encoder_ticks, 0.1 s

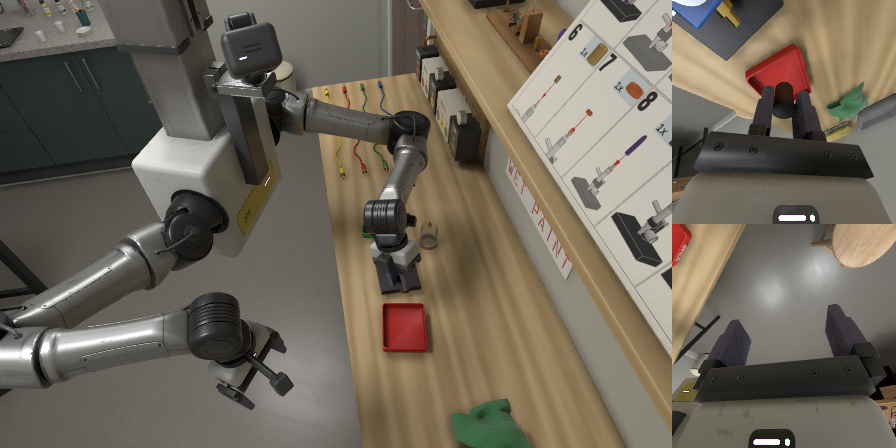R joints 39 116 -29 135 -67 76 41, 288 -429 240, 13 9 -99, -19 -98 -11, 94. L joints 81 9 -83 103 -114 86 162, 468 -94 111, 26 -20 -95, 89 -32 31, 26. Torso joints 370. Base. Camera 579 -699 978, -26 62 -74, 95 29 -9
2492,3363,1713,3586,1287,2909,2511,94,2964,2155,1099,3225,756,3026,3888,26,370,0,0,2048

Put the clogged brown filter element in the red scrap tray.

2493,3364,1711,3586,1287,2908,2510,94,2967,2081,1094,3101,819,3050,3820,0,370,0,0,2048
